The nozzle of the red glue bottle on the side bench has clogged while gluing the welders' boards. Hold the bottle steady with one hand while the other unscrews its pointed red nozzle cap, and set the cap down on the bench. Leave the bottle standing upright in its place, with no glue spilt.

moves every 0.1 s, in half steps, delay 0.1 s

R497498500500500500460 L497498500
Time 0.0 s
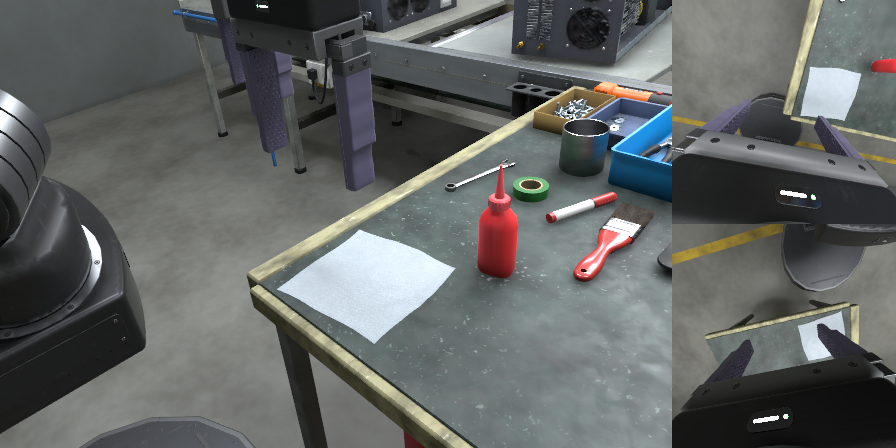C533 R487557359500600500435500576110e409468331 L462567450500600500565500424110e382474443

R502502506500504500460 L509506498500504497500
R513506515500512500460 L524518494501508492500
R525512526500522500500 L543532491501516486500
R536518535500528500460 L560542487500522479500
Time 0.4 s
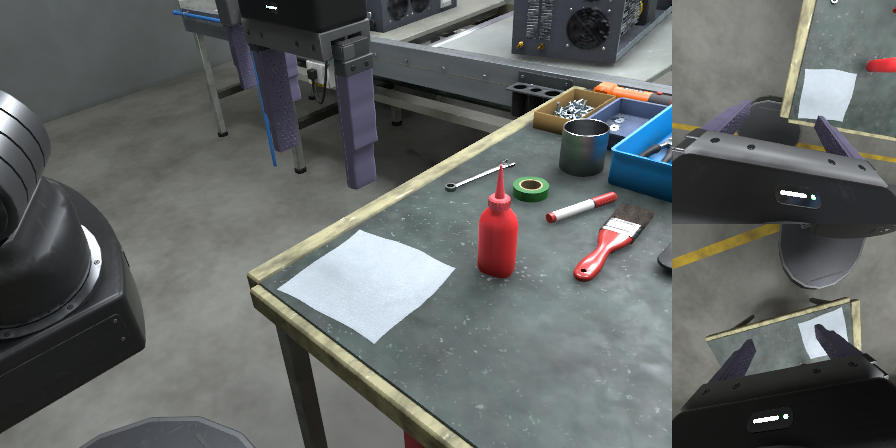C533 R489558361500600500440500580097e412468331 L466570449504600500562498421110e383475443

R540520539501532499460 L569546484502524475500
R541520541501534499466 L567546486502526475500
R541520541501534499500 L565544483502526475500
R541520541499534499500 L563542481500526473500
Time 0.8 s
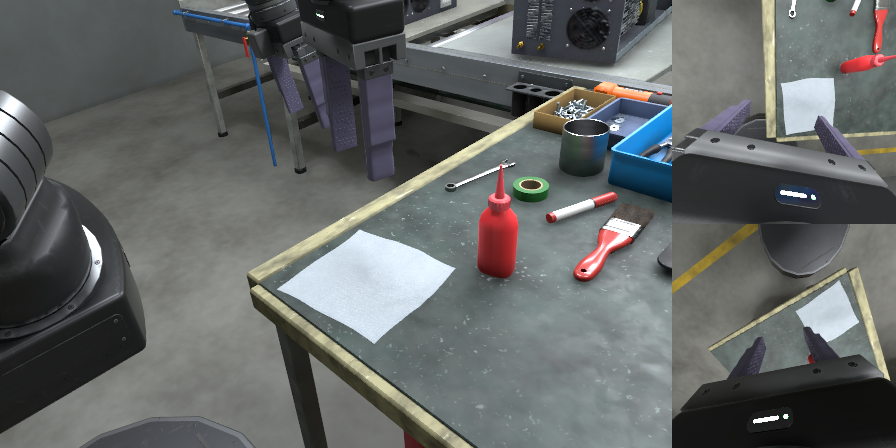C533 R498563370500600500462500592061e425468333 L481581445521598498544489411110e389478444

R540518542499534499500 L561542481500526473500
R540518542501534499500 L559540482500526473500
R540520542501534499500 L558536481500526473500
R541520541501534499500 L555534483502526475500
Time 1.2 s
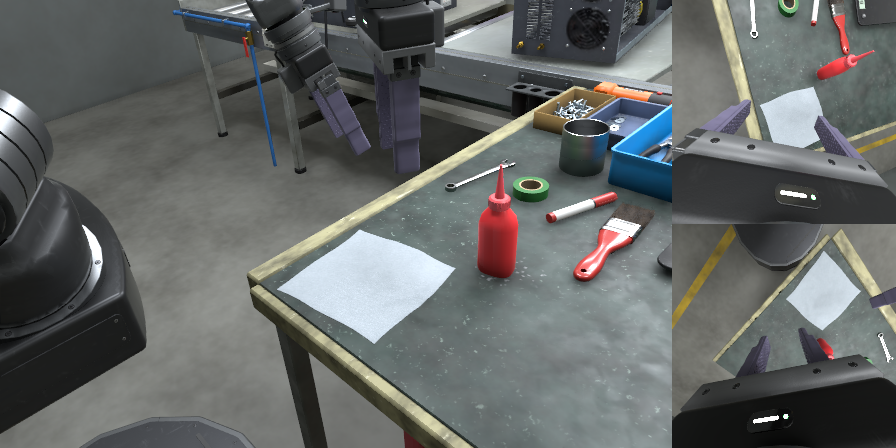C533 R508567379499600500487500599050e441471334 L495591441539592493523483404110e395484447

R541520541501534499500 L553534482502526475500
R540520542500534497500 L551534482500526473500
R540520542499534499500 L548532482500526473500
R541518541500534500500 L547528480500526473500
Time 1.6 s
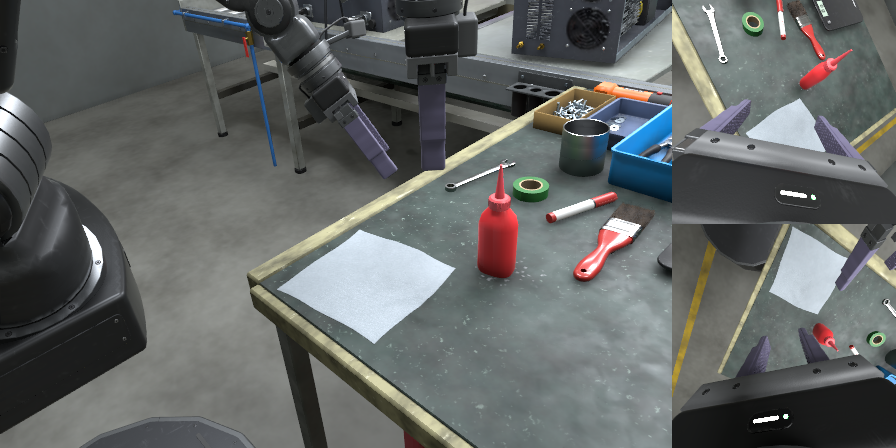C533 R518572389500600500514500599050e455477336 L507599437553584484500482402110e402492454

R541520541501534499500 L544528480502526475500
R539520541500534497500 L542528481502526475500
R539518541500534497500 L539524481500528473500
R541518541501534499500 L537522481500526473500
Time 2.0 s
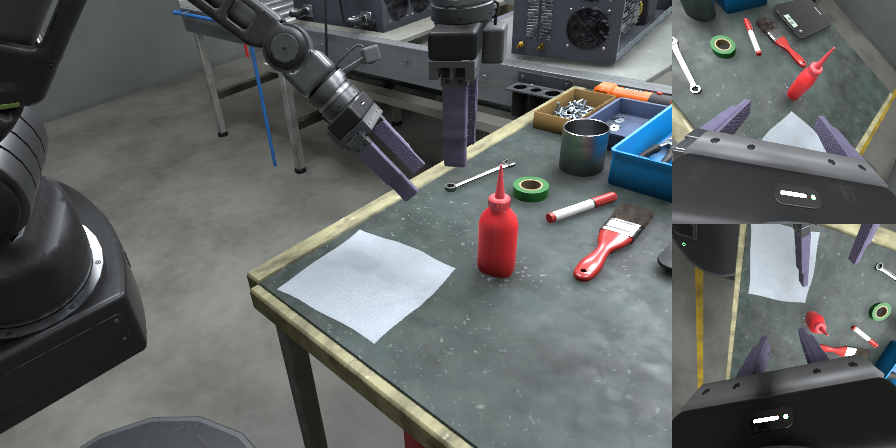C533 R528577398500600499539501592050e466484342 L518606433563573473477485404110e406505464

R541520541501534499500e543542534 L535522479500526473500
R541520541501534499500 L533520476500526473500
R540520542501532499500 L528518480499526474500
R540518542499532499500 L528516480502526475500
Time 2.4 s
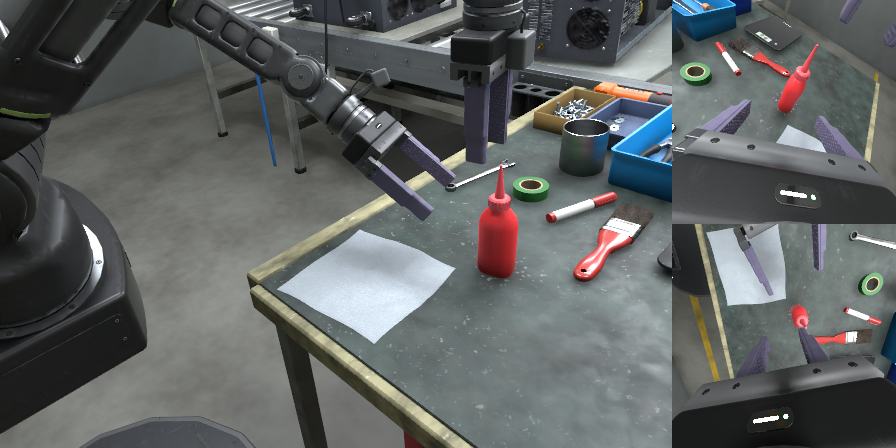C533 R538582407499600500562500578050e476493350 L526611428569560460455492411110e407527475

R536516535499530499500 L524514484501520477500
R525512526501522499500 L519512486500514484500
R513506515501512499500 L510508491498508491500
R502500506500504497500 L502504496
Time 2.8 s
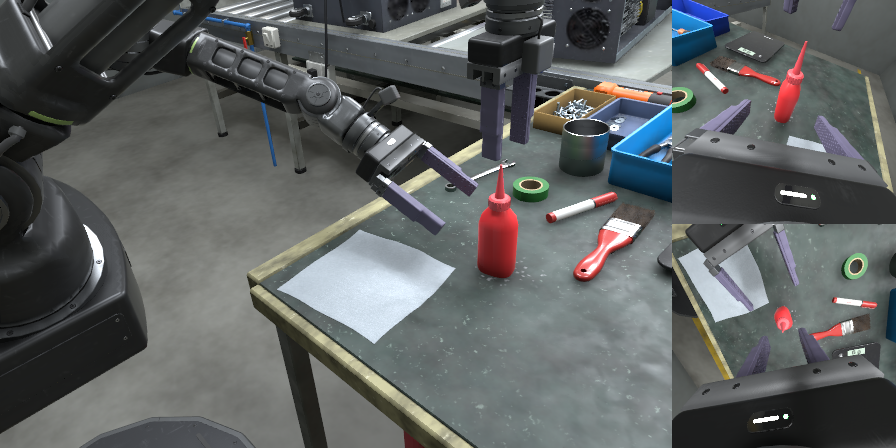C533 R545586414499600500576501565050e481502360 L531614424570551450443500418110e406549479

hold
hold
R499498499500500500500
hold
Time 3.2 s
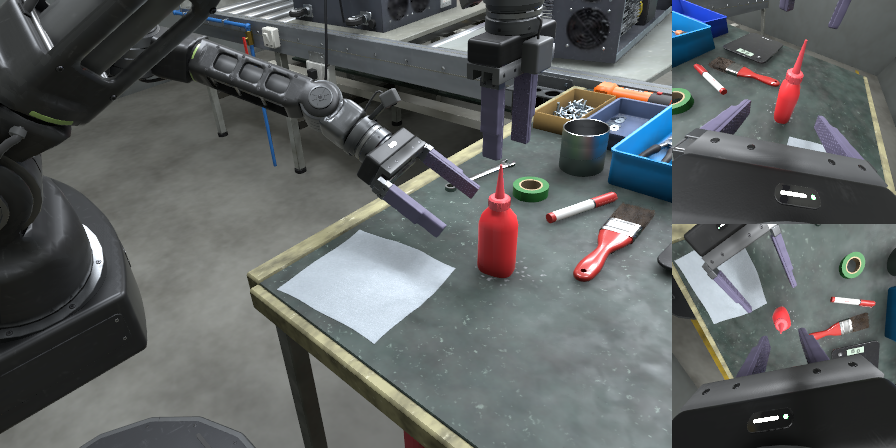C533 R545586415500600500577500564050e481502361 L532615424571550450442500418110e406552478

hold
L496496498
hold
L496496498
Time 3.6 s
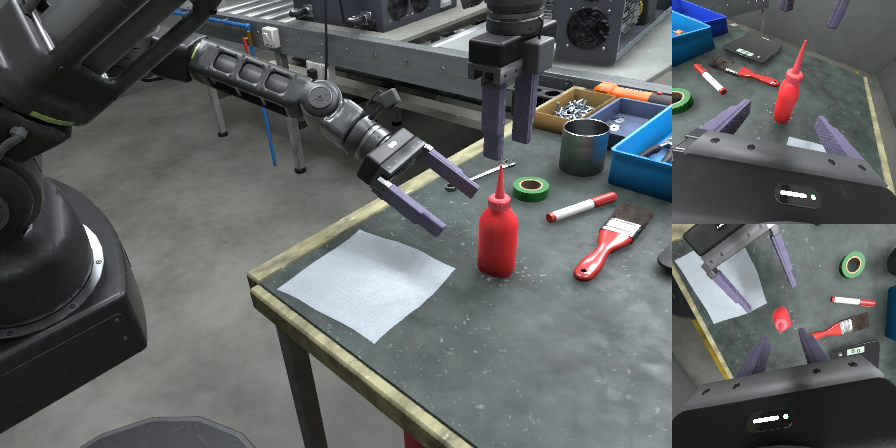C533 R545586414500600500577500564050e481503361 L531614424571550450442500418110e406552478

hold
hold
R497498500500522500500 L510506491
R497498500500548500500 L524518479501502499496
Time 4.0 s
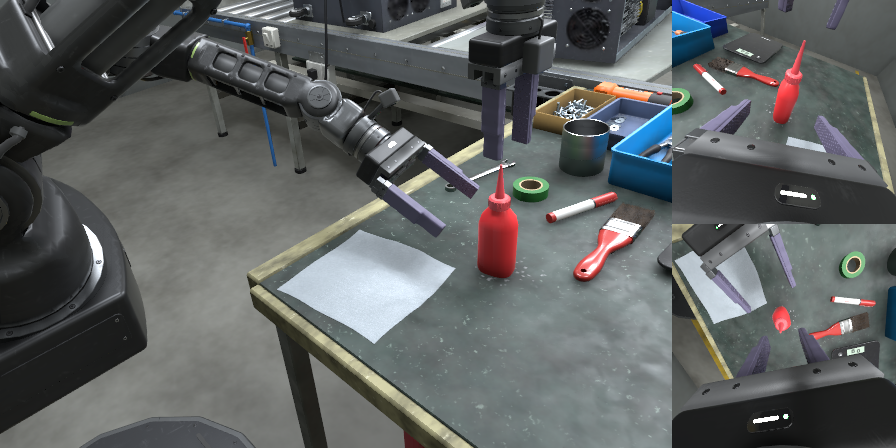C533 R545586414500600500578500562050e481503361 L532615424571550450442500418110e406552478

R499498501500574500500 L539528465
R497498503500594500500e497498508 L549534459
R497498500500602500500 L548534460
R497498500500600500500 L539530468
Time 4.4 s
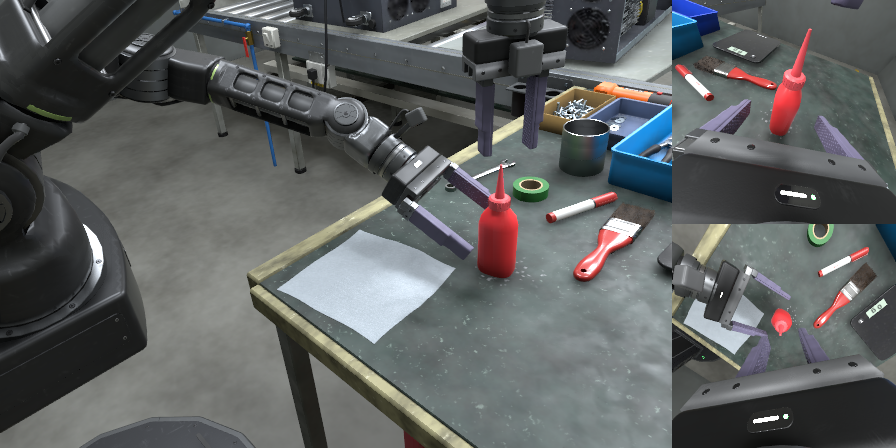C533 R545586415500600500600500505050e480502362 L541622416570550449441500419106e413559468

R496496501500582500500 L528522478500500500496
R497496500499558499500 L519512486
R499498499499530499500 L507506493501498499496
L501500499
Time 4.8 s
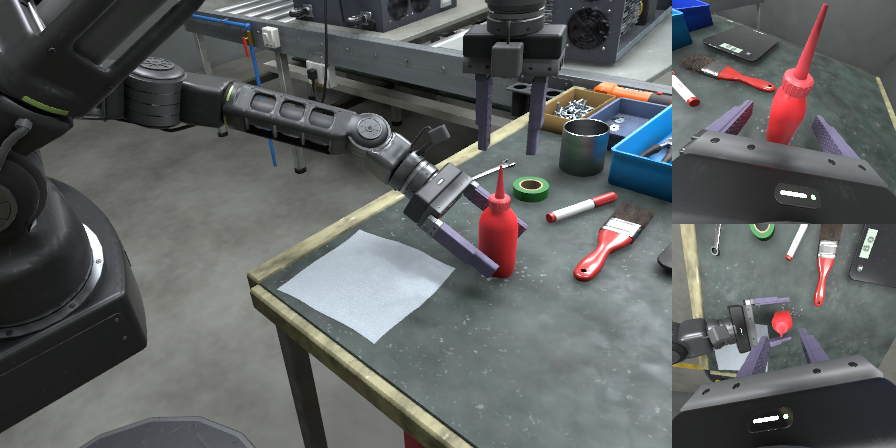C533 R545586415500600500588500452050e479500364 L547626411570550449441500419098e419566453

L499498501500500500496
hold
L497496500500500500496
hold
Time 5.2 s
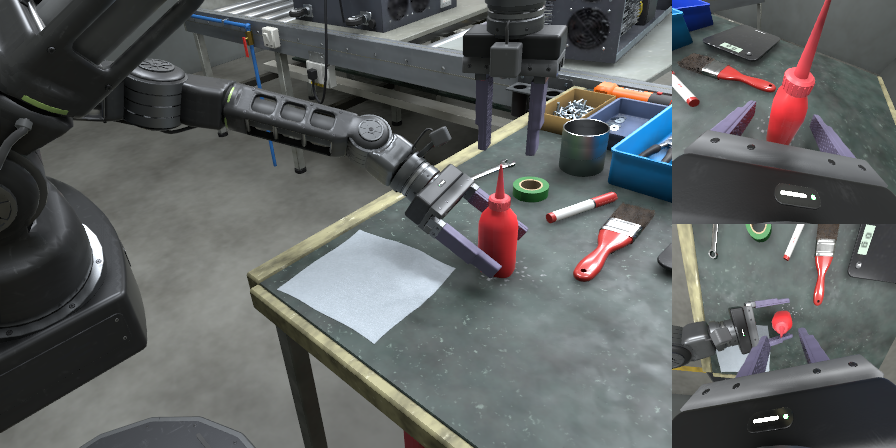C533 R545586415500600500587500451050e479500365 L548626411570550449441500419090e419566452

L497496500500498500496
hold
L496498501500500500496
hold
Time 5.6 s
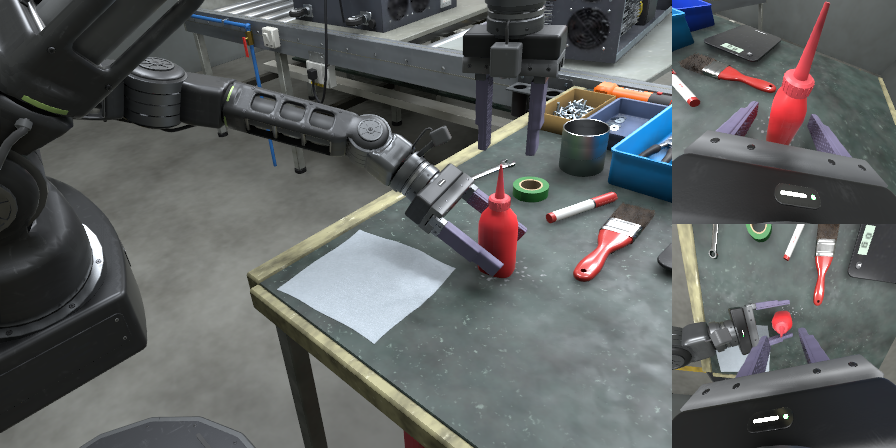C533 R545586415500600500587500451050e479500364 L548626411570550450442500419082e419565453

L497498500499500499496
hold
L497498500500500500496
hold
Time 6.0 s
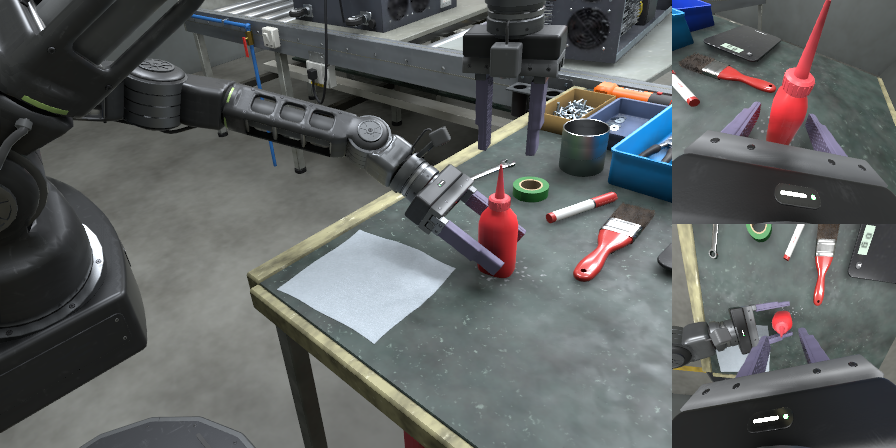C533 R545586415500600500587500452050e479500365 L548626411570550449442500419074e419566453

L497496500501500499496
hold
L496498501500500500496
hold
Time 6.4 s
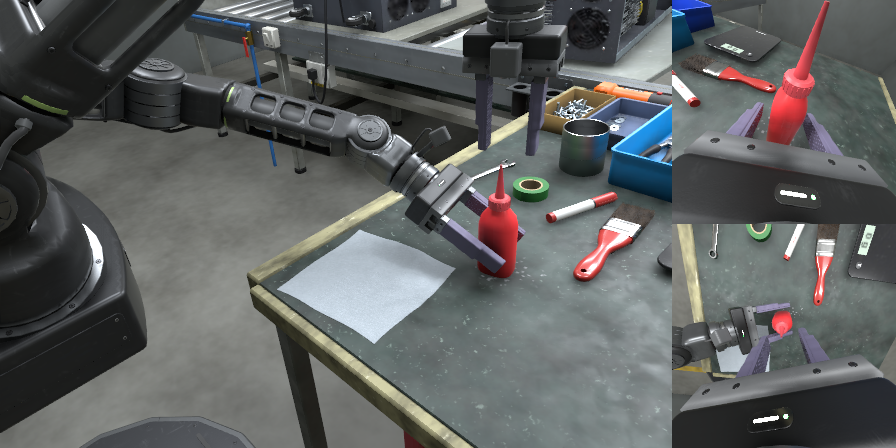C533 R545586415500600500587500452050e479500364 L548626411570550450442500419066e419566453

L497496500500500500496
hold
L496498498500500500496
hold
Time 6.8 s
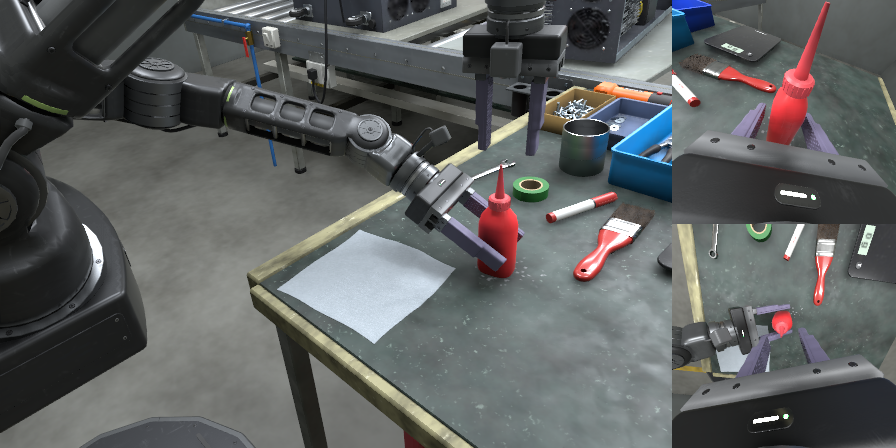C533 R545586415500600500587500452050e479500364 L548626411570550450442500419058e419566453

L497496500500500500496
L497496500
L497498500500500500496
hold
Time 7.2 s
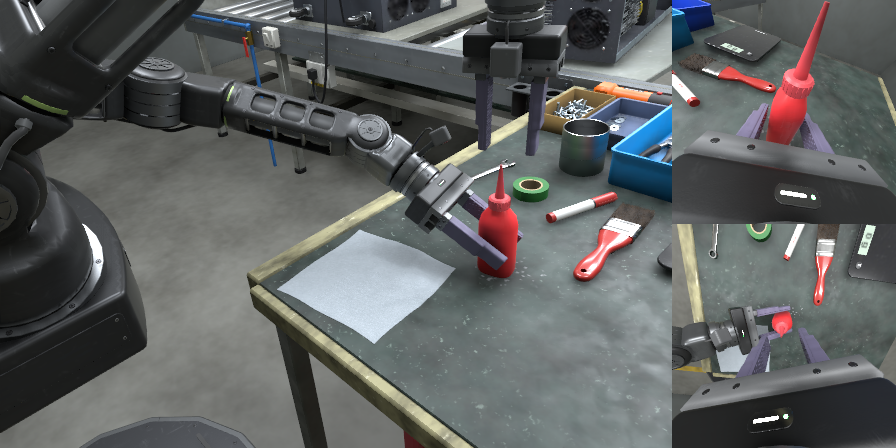C533 R545586415500600500587500452050e479500364 L548626411570550450442500419050e419565453

L497496500500500500496
hold
L497498500499500499496
hold
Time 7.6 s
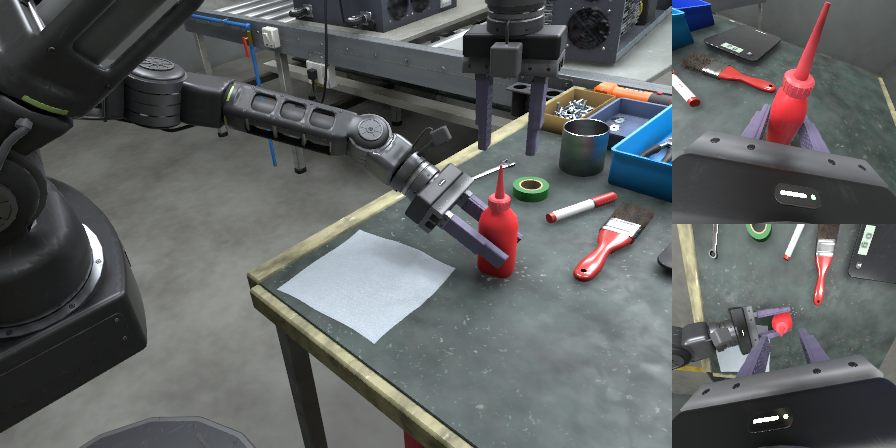C533 R545586415500600500587500452050e479500364 L548626411570550450442500419042e419565453

L496498501500500500496
hold
L497498500500500500496
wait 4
R494496500
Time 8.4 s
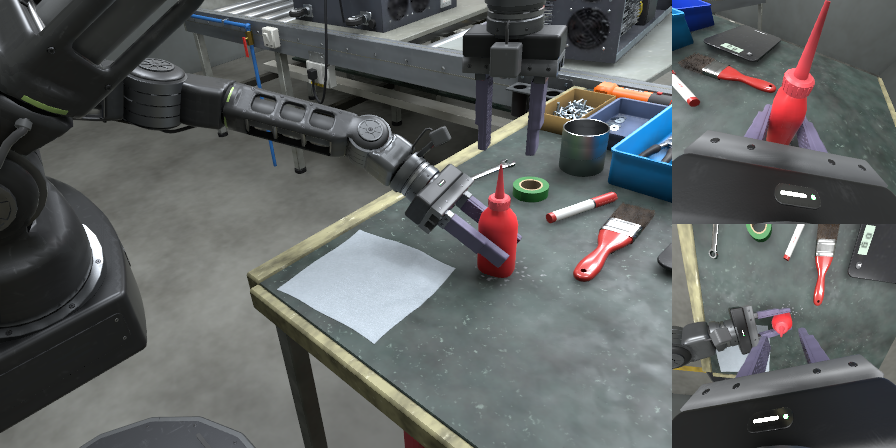C533 R545586415500600500587500452050e479500365 L548626411570550449442500419041e419566453

hold
hold
hold
R494514500500506500493
R492532499500510500500
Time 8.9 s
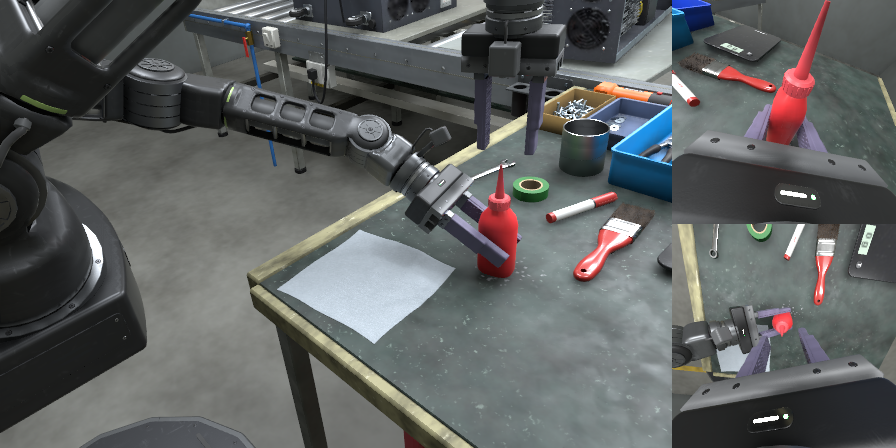C533 R545586414500600500587500452050e479500364 L548626411570550449442500419041e419566453

R492552499500512500500
R492566499501514499500
R493564498501512499500
R494552500500508500500
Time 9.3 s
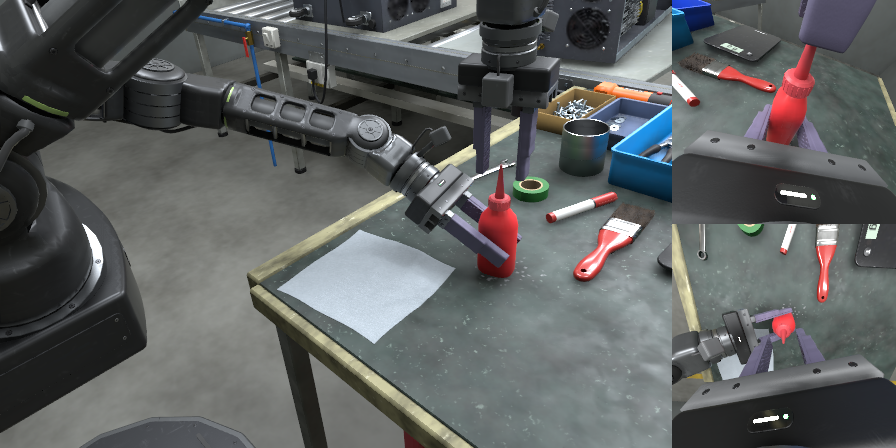C533 R544597414500600500583500444043e480502365 L548626411570550449442500419041e419566453

R496538501500504500500
R497526500
R497512500
hold
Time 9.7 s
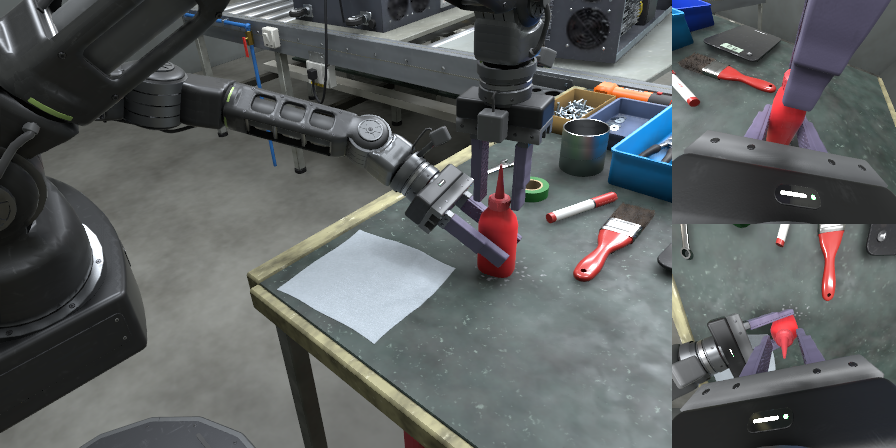C533 R543607414499600500580500440043e482505366 L548626411570550449442500419041e419566453

hold
R497496500499500499460
R497498500500500500460
R497498500500500500460
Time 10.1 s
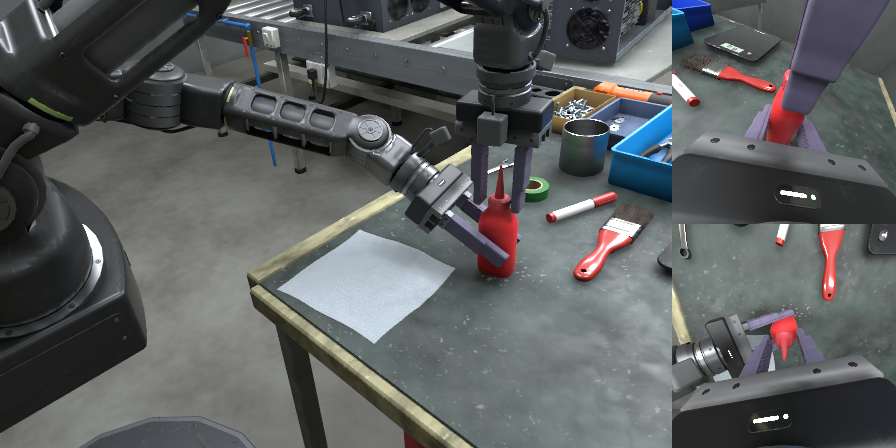C533 R543607414500600500580500440043e482505366 L548626411570550449442500419041e419566453

hold
hold
R497498500500500500465
hold
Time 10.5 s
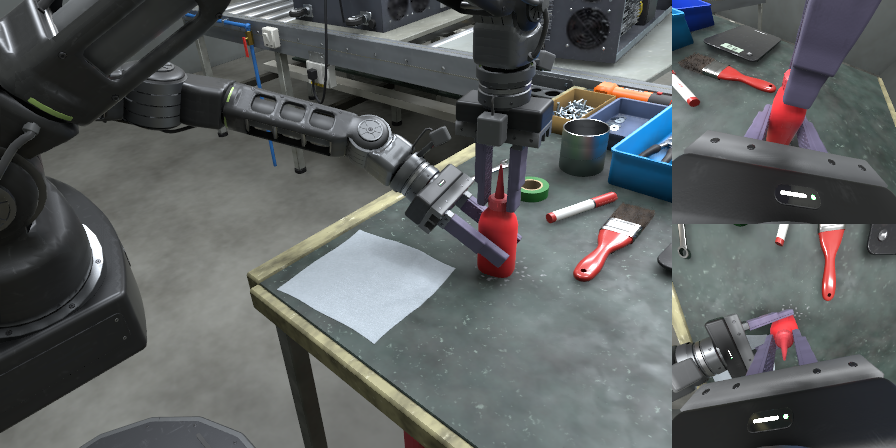C533 R543607414500600500580500440028e482505366 L548626411570550449442500419041e419566453

hold
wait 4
R499498501500472500500
R499498501500440500500
R497498500501416499500
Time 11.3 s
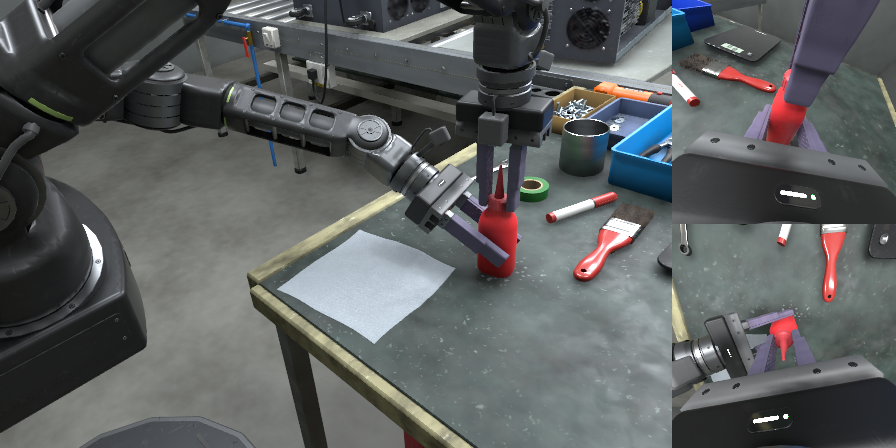C533 R543607414500600499585500447027e482506366 L548626411571550450442500418041e419566453

R497498500501400499500e510512481
R496496501500394500500
R496496501500392500500
R496496501501392501500
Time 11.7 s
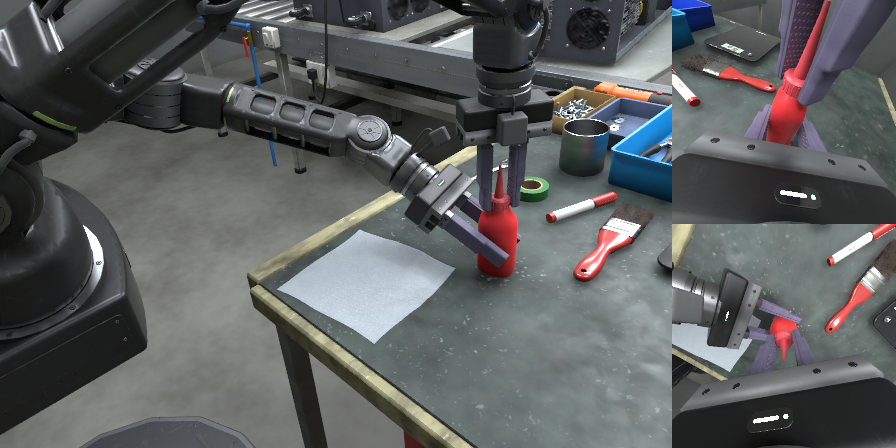C533 R543607414500600500599500517027e483507363 L548626411571550449442500419041e419566453

R496498501501392501500
R496498501500392500500e511516485
R496496501500392500500
R496498501501394501500
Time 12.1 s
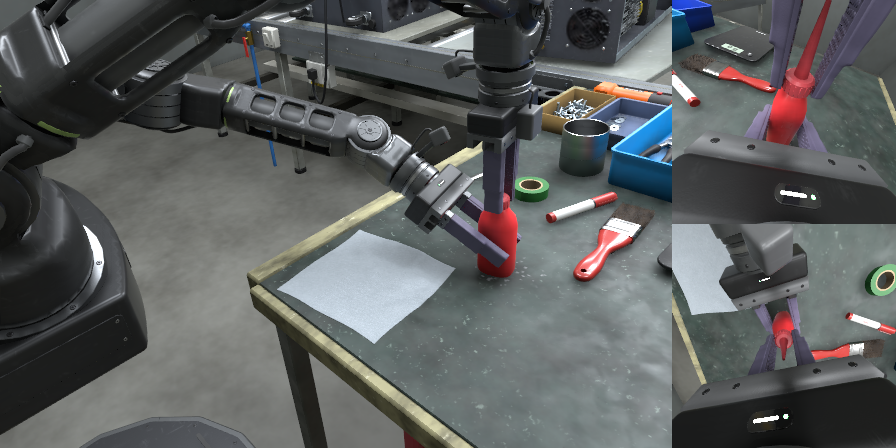C533 R543607414501600499554500584027e485509360 L548626411571550449442500419041e419566453

R496498498501394501500
R494496500500392500500
R494496500500392500500e509516486
R494496500499392501500
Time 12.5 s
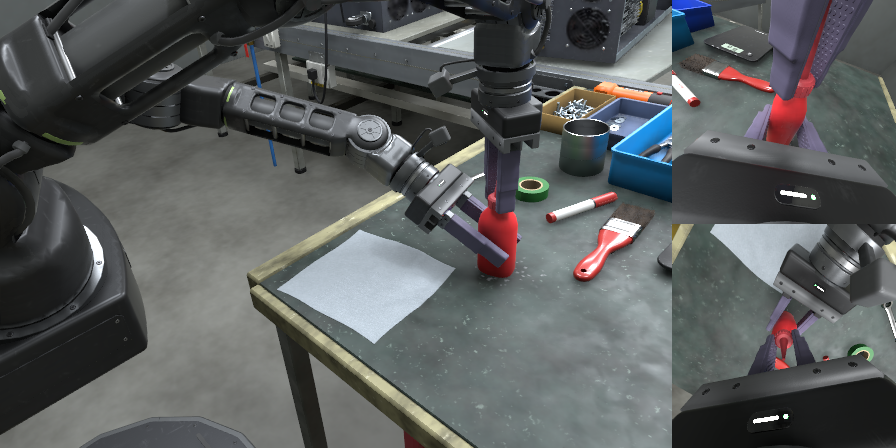C533 R544607414501600500475500597027e486511357 L548626411570550450442500419041e419566453

R496496498500392503500 L497498500
R496496498501394501500 L497498500500500500500
R496496498500394500500
R497496500500392500500e509518492
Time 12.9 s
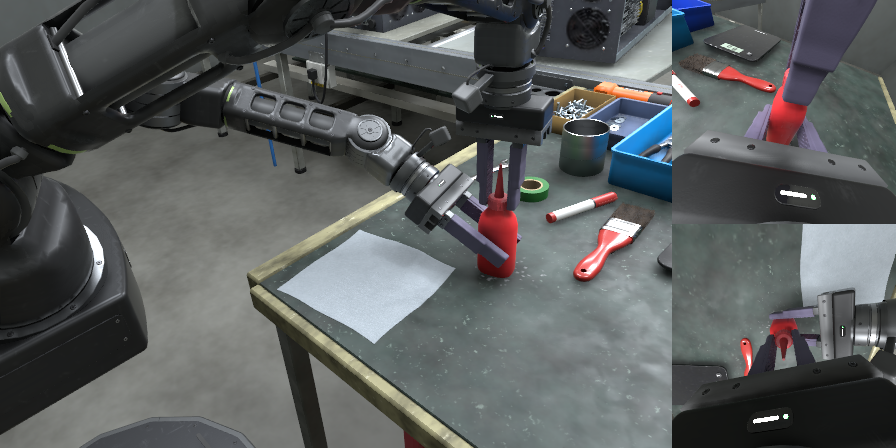C533 R543607414500600500412500547027e488514355 L548626411570550450442500419041e419566453

R497496500499392501500
R497496500500392500500e503506500
R496496498500392500500
R497496500500394500500
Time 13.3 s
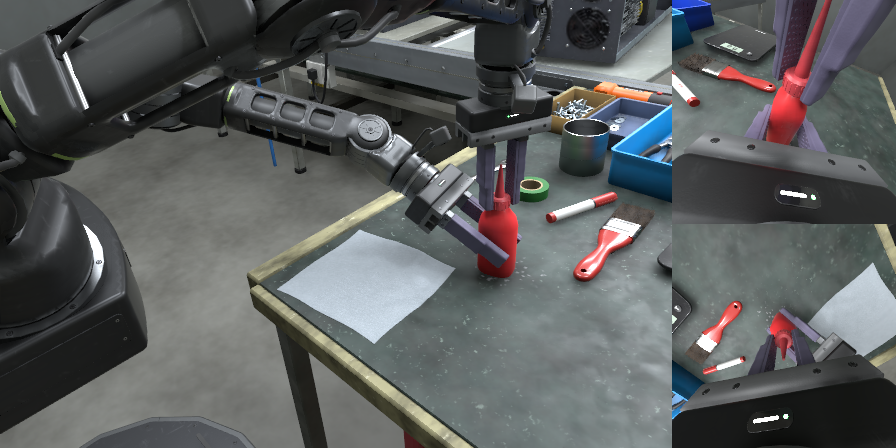C533 R543607414500600500406500466027e489516353 L548626411570550450442500419041e419566453

R497496500500394500500e501502504
R499494499500392500500
R497494500500392500500e500498506
R497492500500392500500
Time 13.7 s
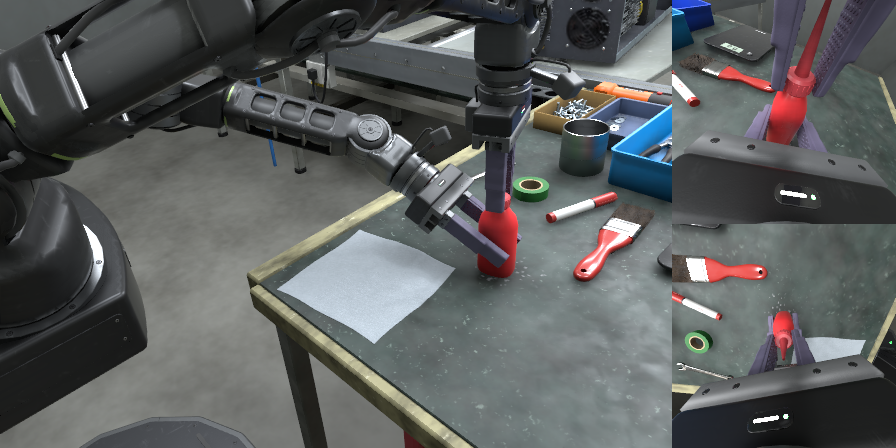C533 R543607414500600500461500408027e489516353 L548626411570550450442500419041e419566453

R497492500500396500500
R497494500500410500500
R497492500500430500500
R497492500500460500500
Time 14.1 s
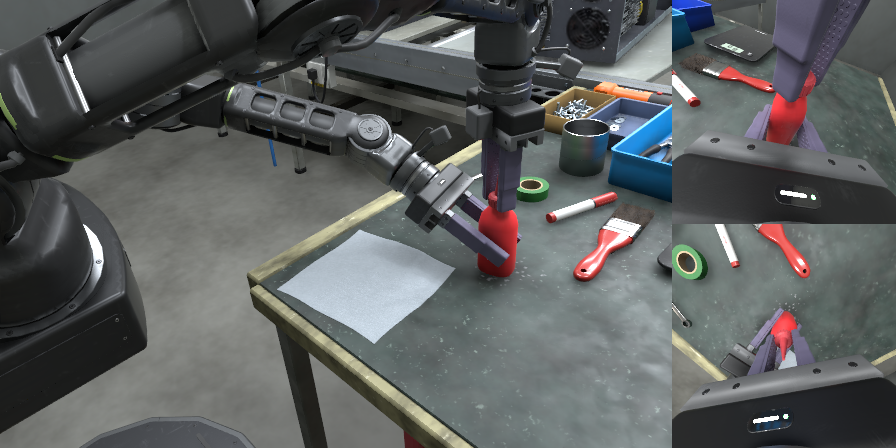C533 R543607414500600500536500407027e489517352 L548626411570550450442500419041e419566453

hold
hold
R497494500500500500510
hold
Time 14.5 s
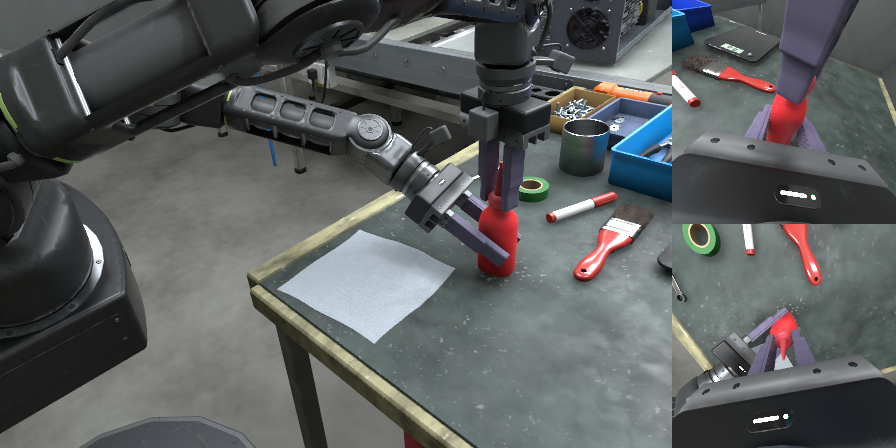C533 R543606414500600500552500415027e489517352 L548626411570550450442500419041e419565453

hold
hold
R497498500500506500500
R497500500500530500500
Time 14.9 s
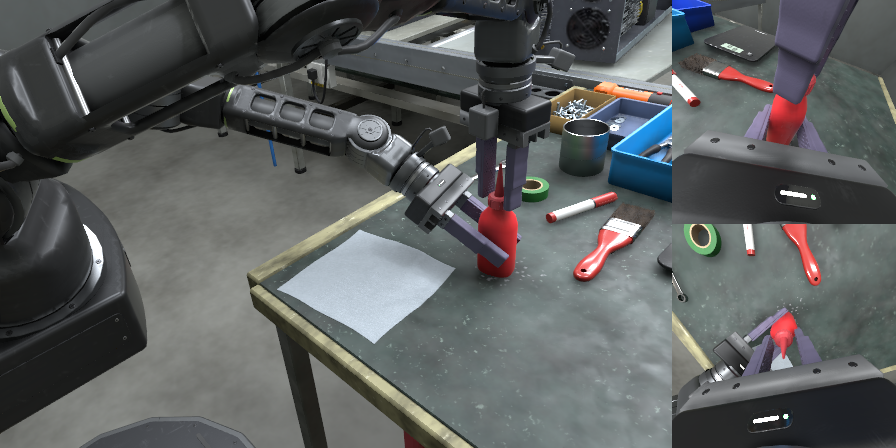C533 R543606414500600500552500414037e489517352 L548626411570550450442500419041e419566453

R497500500500556500500
R497498500500582500500
R497498500500600500500e499498508
R497498500500606500500
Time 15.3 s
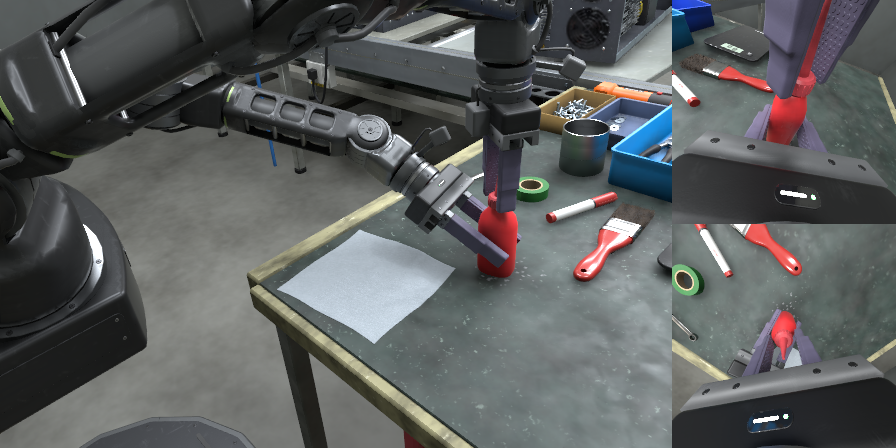C533 R543606414500600500504500400037e488515353 L548626411570550450442500419041e419566453

R497500500500606500500
R499498501500606500500
R497498500500608500500
R497498500500608500500
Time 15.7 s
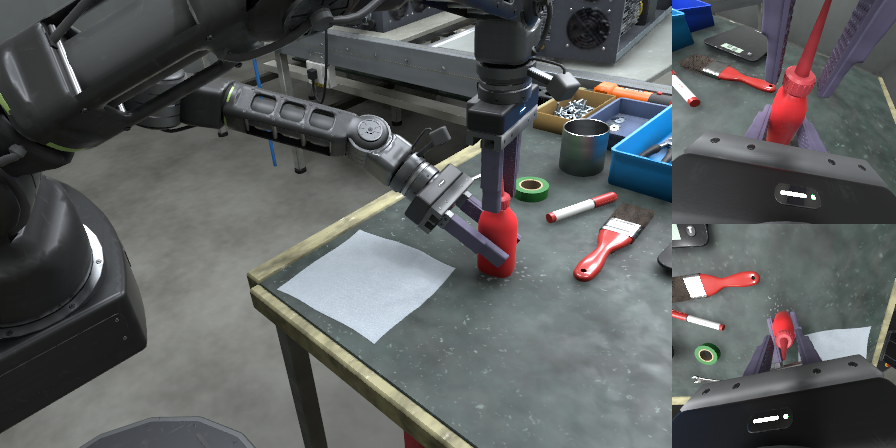C533 R543606414500600500430500429037e488513355 L548626411570550450442500419041e419566453

R497498500500606500500
R497498500500606500500e498498510
R497498500500608500500
R497498500500608500500
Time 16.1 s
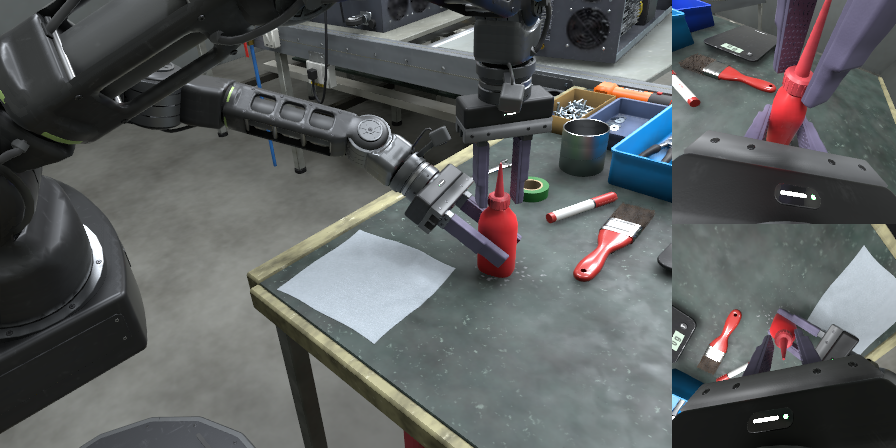C533 R543606414500600500400500504037e486511357 L548626411570550450442500419041e419566453

R497498500500608500500
R497498500500606500500
R499498501500606500500
R497498500500608500500
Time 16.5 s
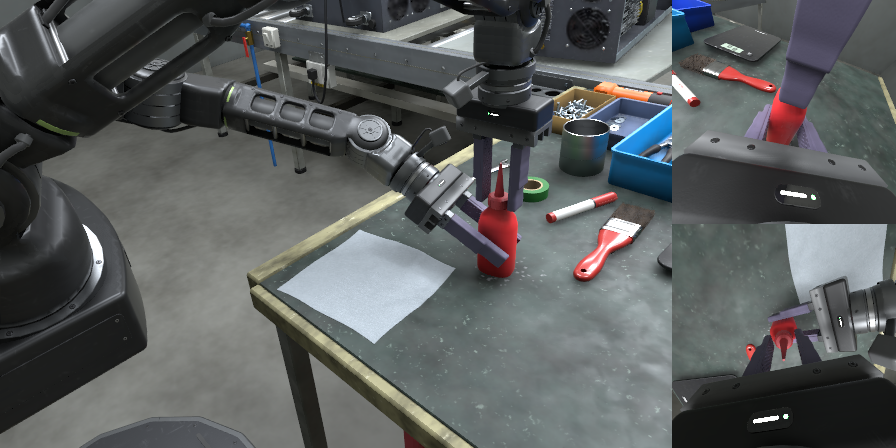C533 R543606414500600500435500576037e485509360 L548626411570550450442500419041e419566453

R497498500500604500500
R497498500500590500500e497498508
R497498500500570500500
R497498500500538500500
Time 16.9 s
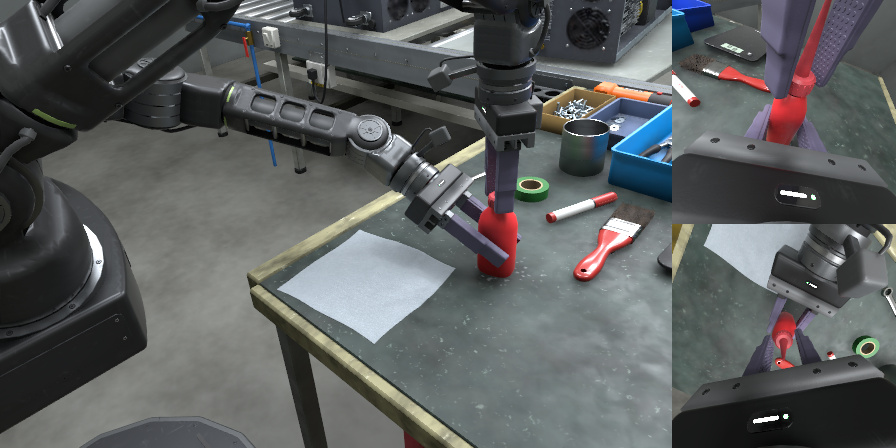C533 R543607414500600500503500600037e483507363 L548626411570550450442500419041e419566453

R497498500500512500500
hold
R497498500500500500462
hold
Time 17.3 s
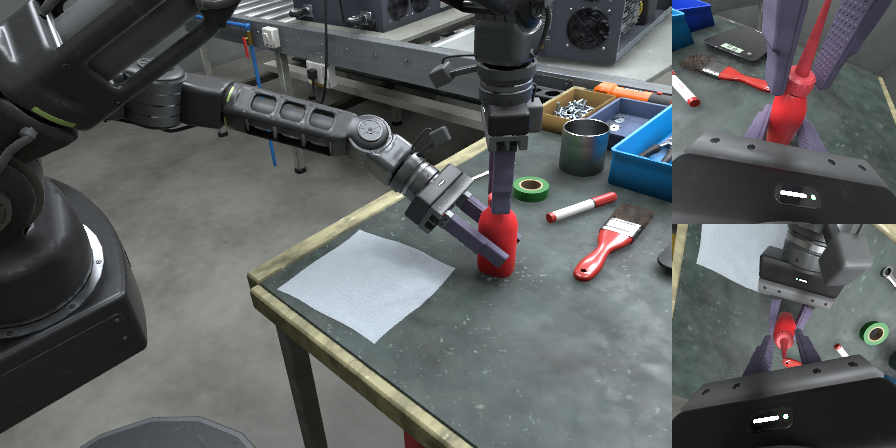C533 R543607414500600500514500599037e483507364 L548626411570550450442500419041e419566453

hold
hold
hold
hold
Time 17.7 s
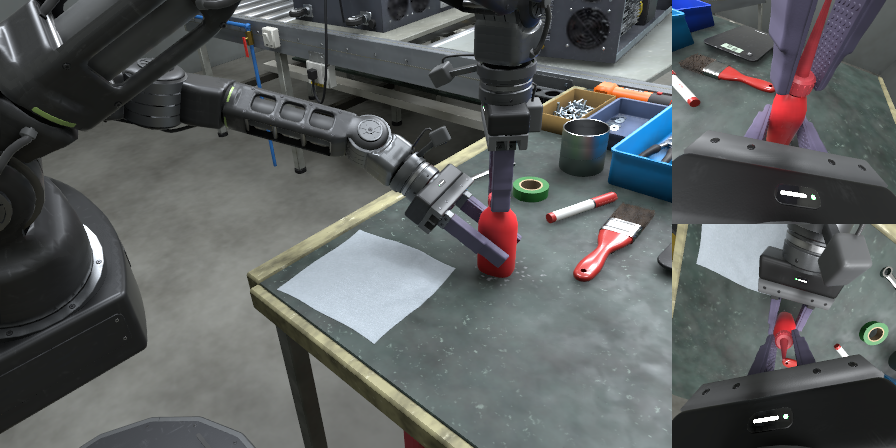C533 R543607414500600500514500599027e483507364 L548626411570550450442500419041e419566453

R497498500501494499500
R497498500501470499500
R497498500500442500500
R497498500500418500500
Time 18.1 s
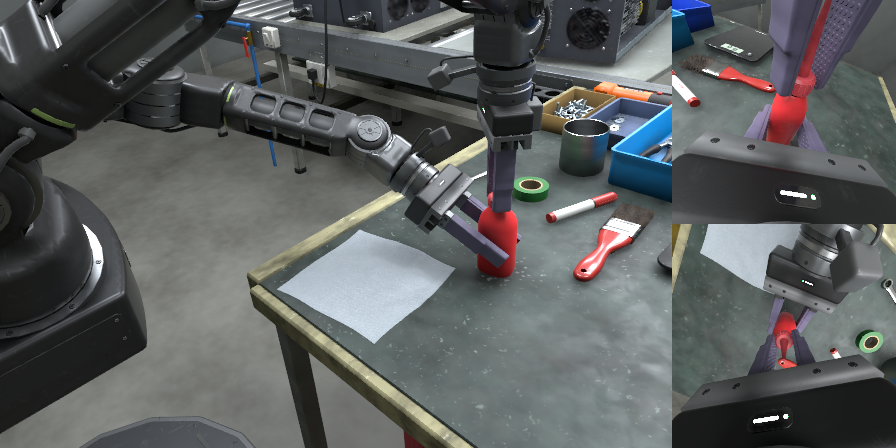C533 R543607414500600500498500600027e483506363 L548626411570550450442501419041e419566453

R497498500500402500500
R497498500500394500500
R497498500500394500500
R497498500500394500500e509516484
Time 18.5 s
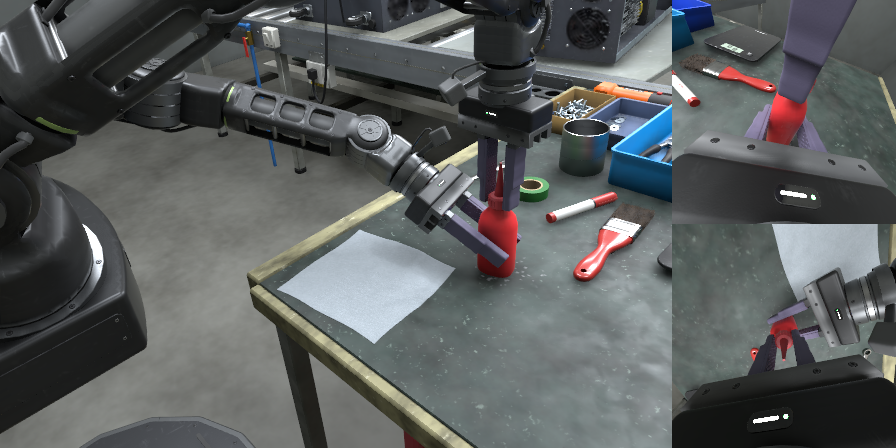C533 R543606414500600500430500571027e484508361 L548626411570550450442500419041e419566453

R497498500500392500500
R497498500501392501500
R496498501501394501500
R496498501500394500500
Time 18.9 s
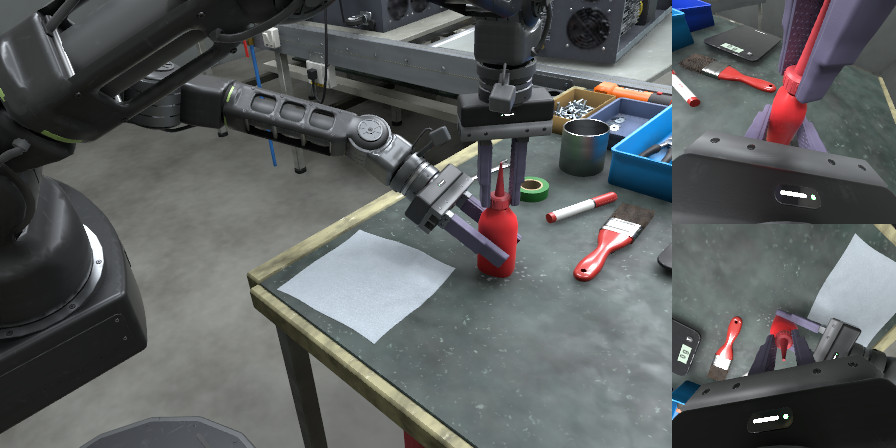C533 R543606414500600500400500497027e486511358 L548626411570550450442500419041e419566453

R496496501500392500500
R497496500501392501500e509520486
R497496500501392501500
R497494500500392500500
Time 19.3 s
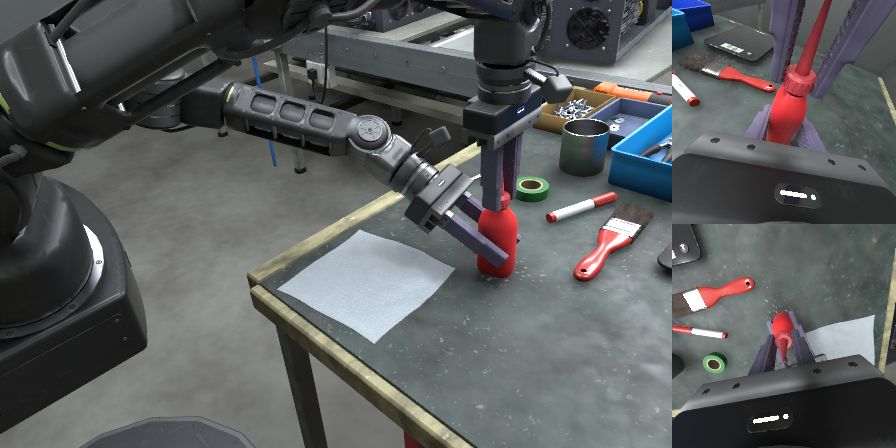C533 R543606414500600500435500424027e487513355 L548626411570550450442500419041e419566453

R496494501500394500500
R496494501500394500500
R496494501500396500500
R497492500500410500500e507516493
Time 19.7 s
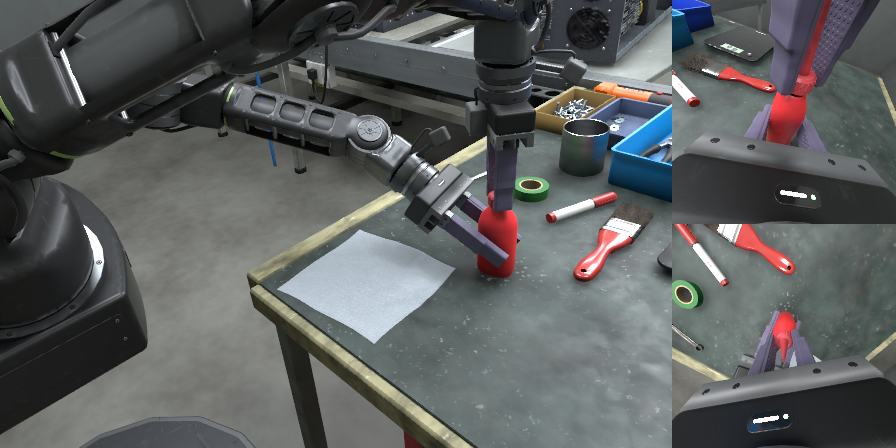C533 R543606414501600500511500401027e488515353 L548626411570550449442500419041e419566453

R497492500499430501500e506518495
R497498500500460500500e504512499
hold
R497498500500498500500
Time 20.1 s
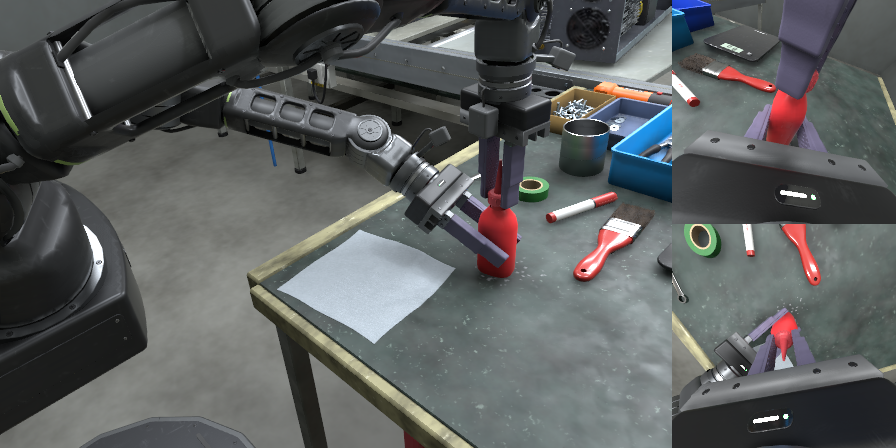C533 R543605414500600500552500415027e489518352 L548626411570550449442500419041e419566453

hold
hold
R497484500
R497472497 L497498500
R500472482500502500500
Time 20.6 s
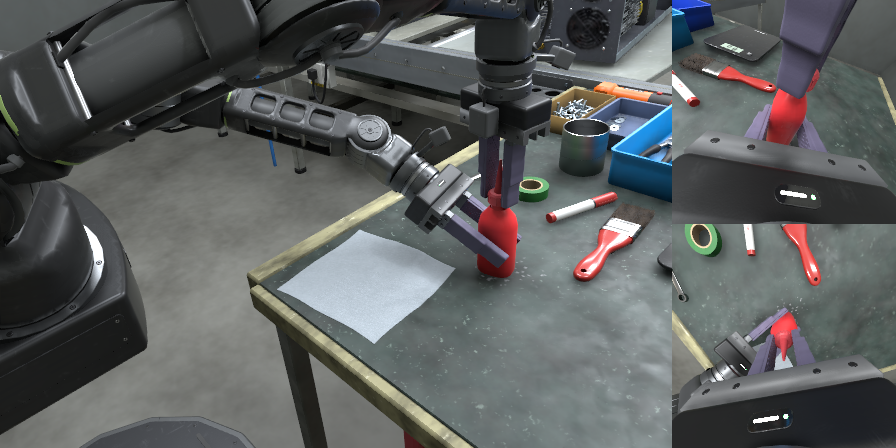C533 R543604414500600500552500415027e489517352 L548626411570550449442500419041e419566453

R505482461500506500500
R511494434500510500500
R512506417500514500500
R512522411500516500500
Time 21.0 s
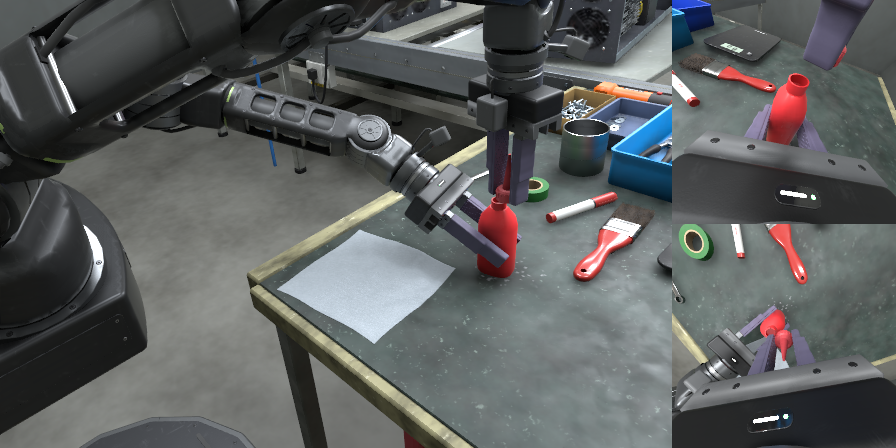C533 R545601406500600500549500413027e488513346 L548626411570550449442500419041e419566453

R514540416500516500500
R514558429500516500500
R515570441500514500500
R512580457500512500500
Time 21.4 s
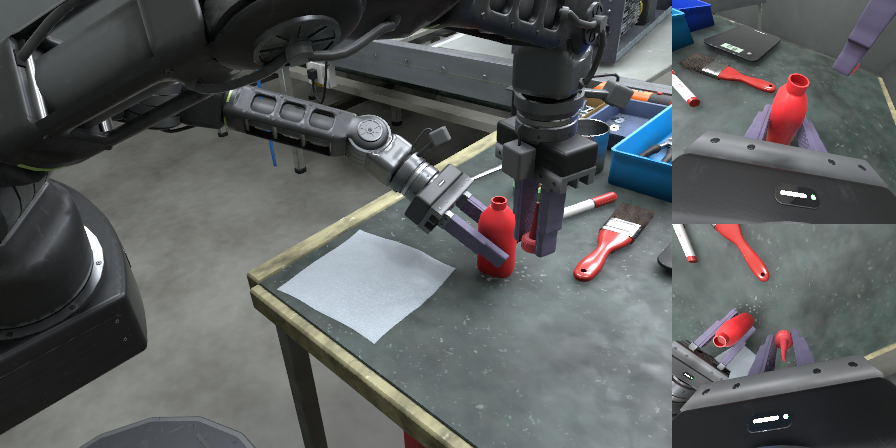C533 R549610388500600500537500407027e487514336 L548626411570550450442500419041e419566453

R509584471499512499500e515550492
R504578483499508499500
R502564493
R501546499
